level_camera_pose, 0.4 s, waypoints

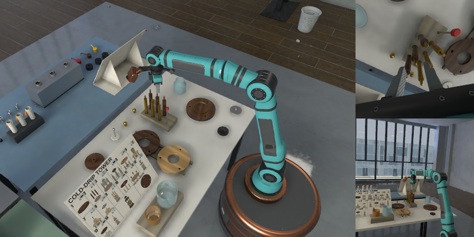R -94 1104 1196, 0 100 0, 17 0 -99, 37. Base. Camera 1340, 2 75 66, 100 -2 0
R476776549500600500517500401037 B500500500

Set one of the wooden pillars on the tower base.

R476800549500600501517501402037
